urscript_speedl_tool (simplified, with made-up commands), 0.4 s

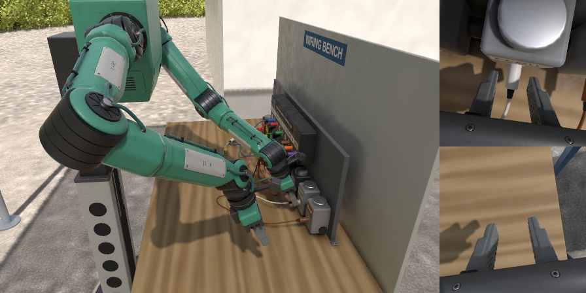R 104 582 660, 42 91 3, 8 0 -100, 36. L 257 690 972, 42 90 4, 9 1 -100, 35. Base. Camera 755, -1 44 90, 100 2 0

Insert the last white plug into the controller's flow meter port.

right: speedl(in_tool([0.000, 0.000, 0.000, 0.00, 0.00, 0.00]), a=5)
right: rq_move(171)
left: speedl(in_tool([0.003, -0.001, -0.207, 0.00, 0.02, 0.00]), a=5)
left: rq_move(202)
set_base([0.000, 0.000, 0.000])
